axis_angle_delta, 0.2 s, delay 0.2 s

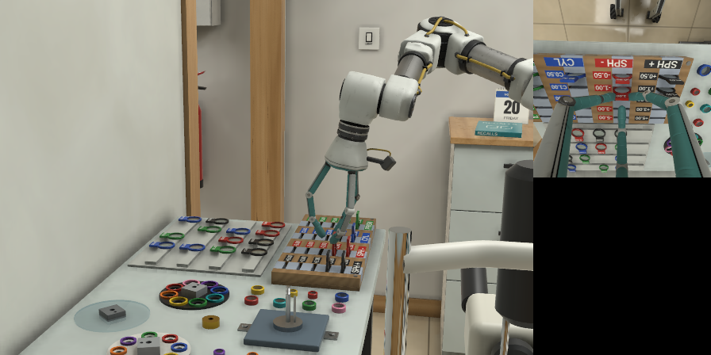R 517 -89 64, 19 2 -98, 42 90 10, 22, tips 0 -19 199, 16 10 199, -12 6 198. Base. Camera 244 1353 542, 26 -93 -24, -96 -27 0

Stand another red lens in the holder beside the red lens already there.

position: 0.0 0.0 -0.8; gripper: 0.7; thumb: 0.0 0.3 -0.1; index: -0.4 -0.5 -0.2; middle: 0.0 0.0 0.0
base: 0.0 0.0 0.0
